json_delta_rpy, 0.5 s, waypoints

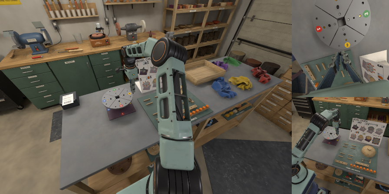R 634 -99 173, -1 -1 -100, 100 -2 -1, 8. Base. Camera -5 99 716, 66 -31 -68, -43 -90 0

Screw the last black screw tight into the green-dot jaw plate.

{"arm": {"position": {"x": 72.7, "y": 96.4, "z": 3.3}, "rotation": {"roll": 0.3, "pitch": -0.2, "yaw": 45.4}, "grip": 0.00}}
